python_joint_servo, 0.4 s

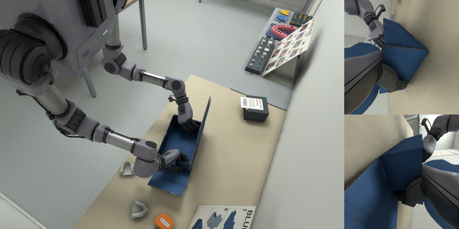R joints -12 -11 95 42 -53 -127, 419 -87 21, 69 2 -73, 1 100 4, 0, tips 15 40 122, 21 51 125, 5 52 125, -11 53 122, -30 55 109. L joints -12 -4 97 45 -55 -121, 416 132 23, 65 -2 -76, -1 100 -3, 7, tips 12 -32 125, 21 -53 124, 5 -56 124, -11 -54 121, -31 -59 109. Torso joints 651. Base. Camera 479 -512 944, -16 59 -79, 96 29 3
right.servo_j([-0.214, -0.188, 1.662, 0.726, -0.920, -2.212])
right.gripper.move(0.000)
right.move_thumb(0.015, 0.040, 0.122)
right.move_index(0.021, 0.051, 0.125)
right.move_middle(0.005, 0.052, 0.125)
right.move_ring(-0.011, 0.053, 0.122)
right.move_little(-0.030, 0.055, 0.109)
left.servo_j([-0.210, -0.068, 1.693, 0.788, -0.967, -2.119])
left.gripper.move(0.007)
left.move_thumb(0.012, -0.032, 0.125)
left.move_index(0.021, -0.053, 0.124)
left.move_middle(0.005, -0.056, 0.124)
left.move_ring(-0.011, -0.054, 0.121)
left.move_little(-0.031, -0.059, 0.109)
torso.move(0.651)
base.move(0.000, 0.000, 0.000)

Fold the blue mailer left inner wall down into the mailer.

right.servo_j([-0.213, -0.179, 1.638, 0.764, -0.885, -2.258])
right.move_thumb(0.021, 0.076, 0.101)
right.move_index(0.019, 0.030, 0.113)
right.move_middle(0.005, 0.041, 0.119)
right.move_ring(-0.010, 0.047, 0.119)
right.move_little(-0.030, 0.054, 0.108)
left.servo_j([-0.212, -0.021, 1.630, 0.929, -0.930, -2.264])
left.gripper.move(0.000)
left.move_thumb(0.017, -0.049, 0.120)
left.move_index(0.021, -0.053, 0.123)
left.move_ring(-0.011, -0.053, 0.121)
left.move_little(-0.031, -0.060, 0.109)
torso.move(0.649)
